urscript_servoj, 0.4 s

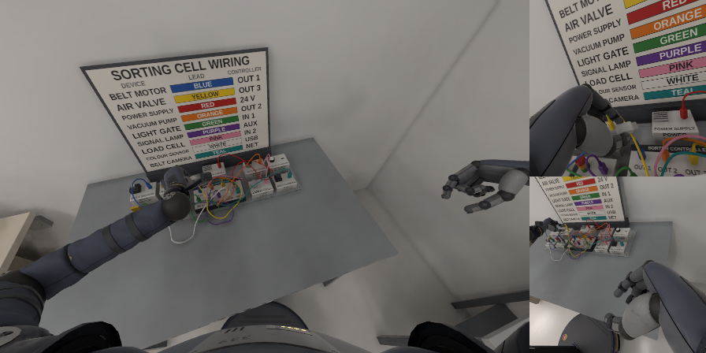R joints 66 103 -71 100 144 -76 -11, 343 -413 1155, -41 64 -65, 91 35 -22, 16, tips 15 25 124, 15 68 125, 7 44 74, -10 40 66, -21 39 59. L joints 24 49 -52 117 -15 -78 107, 556 271 963, 54 -4 -84, -66 -64 -40, 5, tips 16 -33 125, 15 -60 126, 7 -44 64, -10 -43 57, -22 -42 51. Torso joints 790. Base. Head 0 50. Camera 127 0 1497, 64 0 -77, 0 -100 0
servoj([1.1537, 1.8014, -1.2341, 1.7435, 2.5056, -1.3249, -0.1881]) # right
rq_move(213) # right
set_thumb([0.015, 0.025, 0.124]) # right
set_index([0.015, 0.068, 0.125]) # right
set_middle([0.007, 0.044, 0.074]) # right
set_ring([-0.010, 0.040, 0.066]) # right
set_little([-0.021, 0.039, 0.059]) # right
servoj([0.4274, 0.8573, -0.9063, 2.0405, -0.2614, -1.3586, 1.8759]) # left
rq_move(243) # left
set_thumb([0.016, -0.033, 0.125]) # left
set_index([0.015, -0.060, 0.126]) # left
set_middle([0.007, -0.044, 0.064]) # left
set_ring([-0.010, -0.043, 0.057]) # left
set_little([-0.022, -0.042, 0.051]) # left
set_torso([0.790])
set_base([0.000, 0.000, 0.0000])
set_head([0.0001, 0.8812])

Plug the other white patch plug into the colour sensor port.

servoj([1.1540, 1.8014, -1.2330, 1.7431, 2.5060, -1.3262, -0.1869]) # right
rq_move(214) # right
set_index([0.015, 0.069, 0.125]) # right
set_middle([0.007, 0.043, 0.074]) # right
servoj([0.6120, 0.7390, -1.0888, 1.9416, -0.3414, -1.2747, 1.5417]) # left
rq_move(255) # left
set_thumb([0.017, -0.041, 0.123]) # left
set_index([0.017, -0.051, 0.124]) # left
set_little([-0.021, -0.041, 0.052]) # left
set_base([0.000, 0.000, -0.0002])
